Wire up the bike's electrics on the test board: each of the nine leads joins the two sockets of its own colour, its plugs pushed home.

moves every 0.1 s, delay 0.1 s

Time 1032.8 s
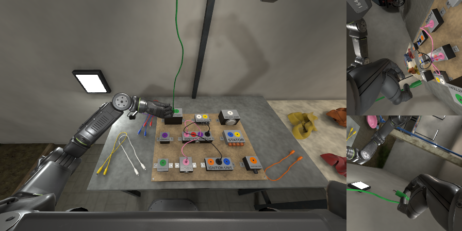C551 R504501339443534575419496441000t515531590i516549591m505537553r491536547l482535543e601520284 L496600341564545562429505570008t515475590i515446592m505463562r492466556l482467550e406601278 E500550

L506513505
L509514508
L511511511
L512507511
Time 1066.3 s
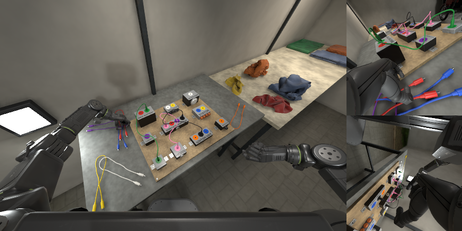C551 R578615302458550576412500452031t512509591i513570592m505536562r492534556l482533550e617585209 L424652350513595471410500457011t514477591i514444592m506463562r491466555l482468550e401589285 E500550

L501499497t499506499i500504499
L501499497t500499498i501509497m500500498r500500498l501499498
L500499497t501499499i500501500m500500501r501500500l501500500
L501499497t501496499i501502499m500501500r500500499l501500500
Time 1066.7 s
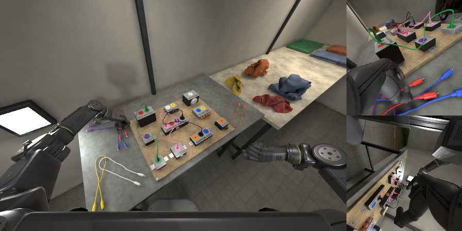C551 R578615302458550576412500452031t512509591i513570592m505536562r492534556l482533550e617585208 L425652349513595471410500457008t514477590i515450590m506463561r492466555l482467549e400589284 E500550

L501500497t501490497i501506497m500500499r500500498l500500499
L501503496t500500501i500498501m500500501r500500501l500500501
L502507494t500501501i499496502l500500501
L504510490l500500501
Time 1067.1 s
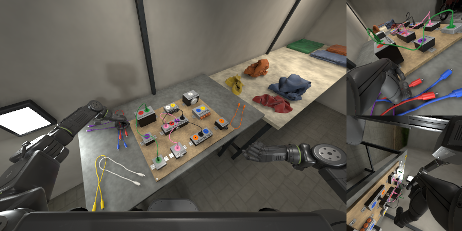C551 R578615302458550576412500452031t512509591i513570592m505536562r492534556l482533550e617585209 L425652349513595471410500457001t515472589i516451590m506463562r492466554l482467550e399589283 E500550

L505513486i499497501
L505514487e496504493
L503514491
L501512496
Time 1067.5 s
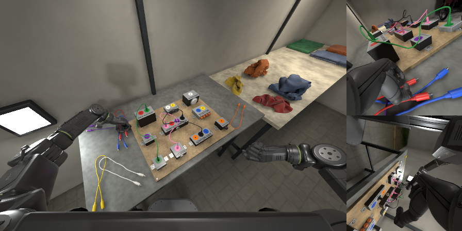C551 R578615302458550576412500452031t512509591i513570592m505536562r492534556l482533550e617585209 L427657345513595471410500457006t515474590i515447592m506463563r492466556l482467550e398591281 E500550

L500510498
L500506499
L500503499
hold
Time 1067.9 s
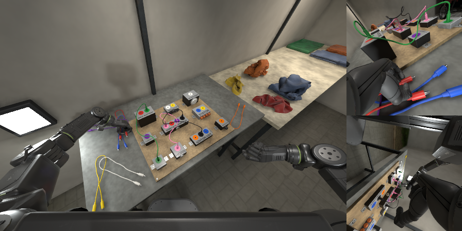C551 R578615302458550576412500452031t512509591i513570592m505536562r492534556l482533550e617585209 L427659345513595471410500457006t515474590i515447592m506463563r492466556l482467550e399591281 E500550

Lt499501501
hold
hold
hold
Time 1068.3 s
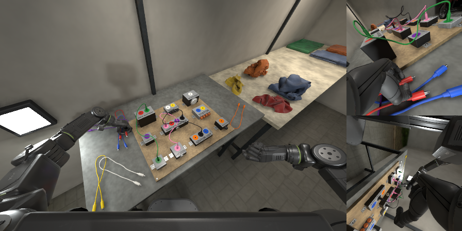C551 R578615302458550576412500452031t512509591i513570592m505536562r492534556l482533550e617585209 L427660345513595471410499457006t515474590i515447592m506463563r492466556l482467550e399591282 E500550

Lt500495500i501505500
hold
Li500505500
Lt500500499i500502499
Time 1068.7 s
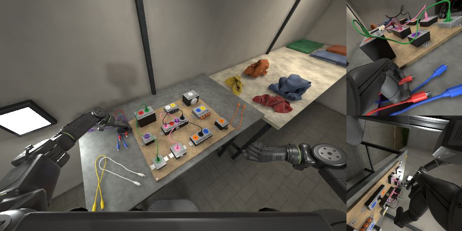C551 R578615302458550576412500452031t512509591i513570592m505536562r492534556l482533550e617585209 L427660345513595471410500457002t514471591i515450592m506463563r492466556l482467550e399592281 E500550

Lt501493496i501509495m500500498r500500498l500500498
Lt502486492i503514491m500500497
Lt502484491i503515490r500500497l501500498
Li503515491m500500497l501499498
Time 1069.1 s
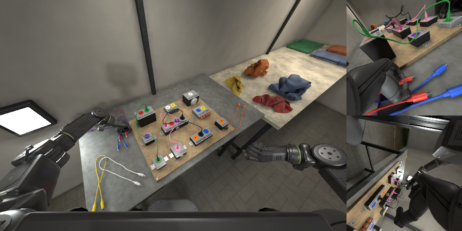C551 R578615302458550576412500452031t512509591i513570592m505536562r492534556l482533550e617585209 L427660345513595471410500457000t514470589i515452591m506463560r492466554l482467548e399592281 E500550

Lm500500497r500500498
Lr500500498l500500498
L500498499t503485492m500500497r500500498l500500498
L500496499
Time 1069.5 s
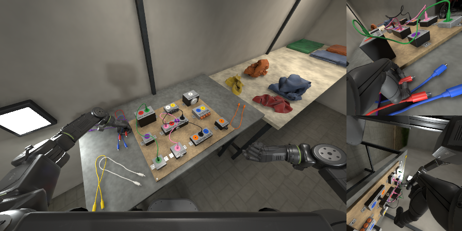C551 R578615302458550576412500452031t512509591i513570592m505536562r492534556l482533550e617585209 L427660345513595471410500457000t514470589i516452591m506463557r492466551l483467546e399592281 E500550

L500490499i503515490m500500497r499500498l500500498
L500481499
L500475499m500500498r500500498l500499498
L499473499
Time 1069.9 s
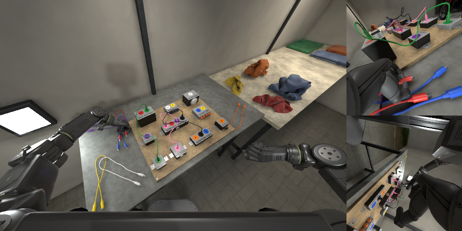C551 R578615302458550576412500452031t512509591i513570592m505536562r492534556l482533550e617585208 L427656344513595472410500457000t514470589i515452591m506463554r492467549l482467544e397590280 E500550

L500478499
L500486499m500499499r500499499l500499499
hold
hold
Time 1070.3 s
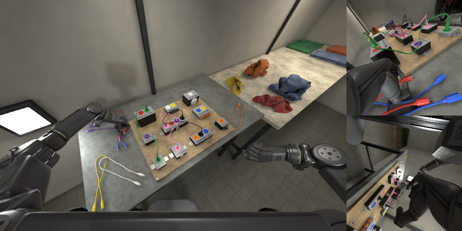C551 R578615302458550576412500452031t512509591i513570592m505536562r492534556l482533550e617585209 L427650345513595472410500457000t514470589i515452591m506463553r492466548l482465543e395588279 E500550

L499499499
Lr499499499
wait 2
R498493503500502500500t501505500i501495500 L498491499501501499500
R496486508500504500500t501510500i501490500 L497481499502501498500
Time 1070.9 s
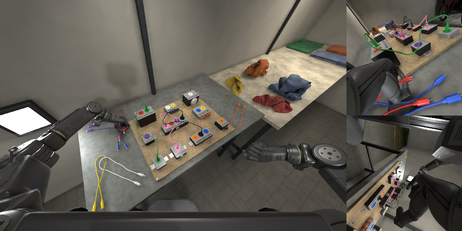C551 R578615302459550576412500452031t512509591i513570592m505536562r492534556l482533550e617585209 L427650345513595471410500457000t514470589i515452591m506462553r491465547l482465542e394588279 E500550

R492480519500507500500t501511500i501489500 L495467499504501496500
R488479529501509500500t501510500i501488500e512490521 L494456499506501494500
R485479541501511500500i501495500 L494444500508501492500
R482480549501512500500t501504500i501495500 L494437500510502490500e479475487
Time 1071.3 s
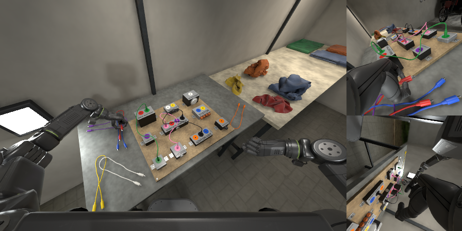C551 R575610309465551579409500459013t514521591i514556592m505536562r492534556l482533550e621582215 L425639345517596476409506459000t514470589i515452591m506462553r491465547l482465542e389583276 E500550

R480482554501513501500t501503499 L497432499513503490500e478472486
R479484555501513501500t500497498i501494498r500500499 L498432498516504489500e479473483
R481487548501512501500t500498500i500499500r499500500 L501437497518505490500e483480483
R486490540500511500500t500501500i500499500 L502443496518505491500e486484484
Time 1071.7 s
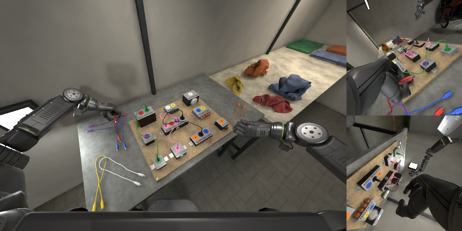C551 R569604327475550583404499472008t514523590i515552591m505536562r492534555l482533550e627572232 L425617345527596490409522464000t514470589i515452591m506462553r491465547l482465542e382575270 E500550

R491493531500510499500t501507498i501495498m500500499r500500499l501500499 L504446496518505492500e489487486
R495495523500510499500t500503500i499501500m499500500r501500500l501500500 L507445496519505493500e490487486
R496496516501508500500 L509443495521506493500e491487487
Rm500500501r500500501l500500501 L512442495522506493500e493490489
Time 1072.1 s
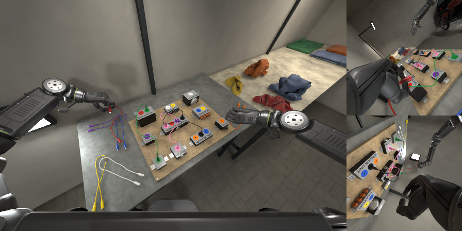C551 R566602338485551585401500483004t515527590i515550591m505536562r492534555l482533549e628566241 L426599345535593508410536475000t514470589i515452591m506462553r491465547l482465542e379570264 E500550

R499498503i500502501 L513443495523506494500e494492490
L515444495523505495500
R500499499 L516446495523505496500
L519447495523505496500
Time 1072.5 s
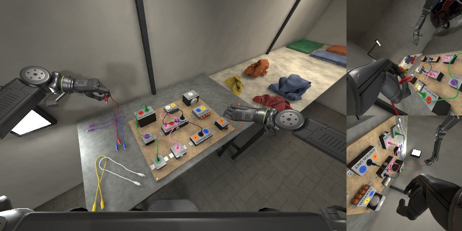C551 R565601340487550586401500485006t514526591i515553592m505536563r492534556l482533550e628566242 L431580344542586530411546492000t514470589i515452591m506462553r491465547l482465542e376567261 E500550

L521448495524505497500
L523449494524505498500
L524449494524506499500
L526450494524506499500
